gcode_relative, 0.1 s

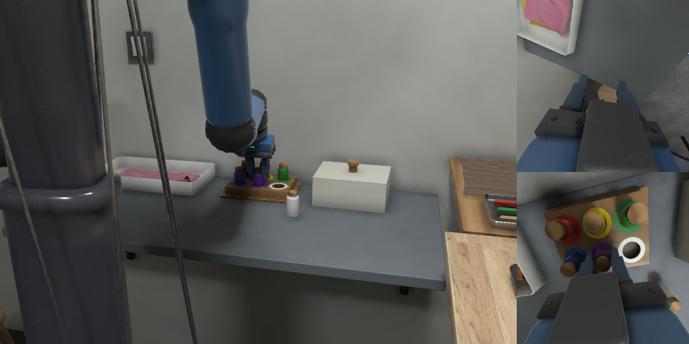R 560 -231 858, 25 -5 -97, -17 -99 0, 31. L 452 272 953, 20 -3 -98, -98 -1 -20, 56. Base. Camera -855 -387 1360, 94 11 -33, 11 -99 -1

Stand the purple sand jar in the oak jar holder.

T1 G91 G1 X-0.9 Y0.1 Z-2.7 A0.0 B0.0 C0.0 S20.6
